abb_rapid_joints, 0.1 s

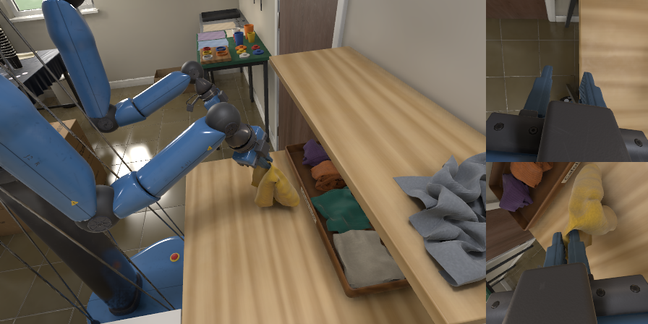R joints -18 3 114 7 -86 57, 519 -42 184, 45 28 -85, -48 -72 -49, 9. L joints 16 -12 123 12 -85 -24, 444 271 139, 46 -9 -88, -18 -98 0, 38. Torso joints 737. Base. Camera 417 -598 668, 5 76 -65, 99 -13 -8
T_ROB_R: MoveAbsJ [-18.2,3.2,114.0,7.1,-86.0,56.7], vmax, fine, tool0;
T_ROB_R: g_MoveTo 9.2;
T_ROB_L: MoveAbsJ [16.1,-12.0,122.7,12.3,-85.2,-24.4], vmax, fine, tool0;
T_ROB_L: g_MoveTo 38.3;
Set_torso [737.3];
Set_base [0.0,0.0,0.0];

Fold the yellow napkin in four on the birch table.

T_ROB_R: MoveAbsJ [-16.8,0.6,116.8,4.8,-81.9,61.4], vmax, fine, tool0;
T_ROB_R: g_MoveTo 5.7;
Set_base [0.0,-0.1,0.0];
